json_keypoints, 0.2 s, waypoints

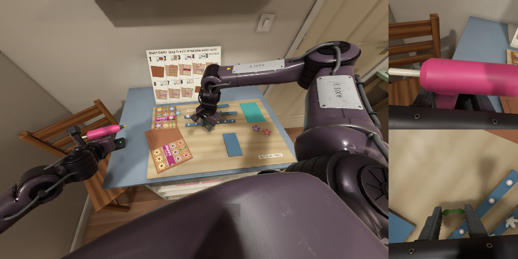R 465 -241 52, 0 -1 -100, 89 45 0, 35. L 528 206 136, 83 -3 -55, -4 -100 0, 47. Base. Head -23 55. Camera 122 -28 600, 53 -22 -82, -38 -92 0
{"right": {"points": [464.9, -240.3, 172.5, 440.7, -253.4, 52.4, 490.2, -228.5, 52.5]}, "left": {"points": [428.2, 209.9, 201.5, 527.0, 172.7, 135.4, 529.6, 240.0, 135.6]}, "base": [0.0, 0.0, 0.000], "head": [-0.395, 0.959]}

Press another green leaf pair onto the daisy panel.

{"right": {"points": [452.0, -203.9, 172.9, 430.9, -218.2, 52.8, 472.7, -188.2, 52.9]}, "left": {"points": [428.0, 210.3, 202.1, 526.9, 173.5, 136.1, 529.4, 239.8, 136.3]}, "base": [-0.1, -0.2, 0.000]}
